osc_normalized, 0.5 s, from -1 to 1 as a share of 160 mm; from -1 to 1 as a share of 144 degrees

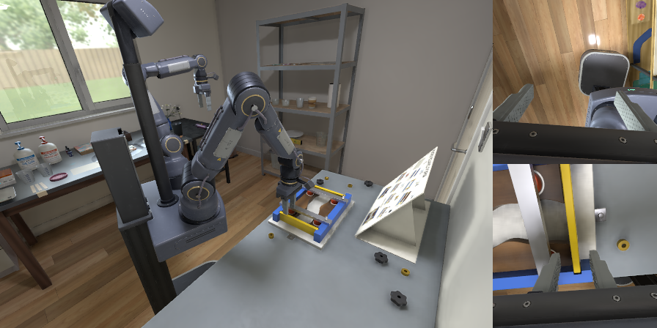R 372 -307 93, 0 0 -100, -96 -27 0, 38. L 311 319 414, 0 0 -100, 0 -100 0, 110. Base. Camera -112 -847 653, 44 78 -44, 85 -52 -6

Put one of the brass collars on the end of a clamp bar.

[-0.543, -0.036, -0.255, -0.003, 0.000, -0.016, 0.30, -0.004, 0.001, 0.001, 0.000, 0.000, 0.000, -1.00, 0.000, 0.000, 0.000]
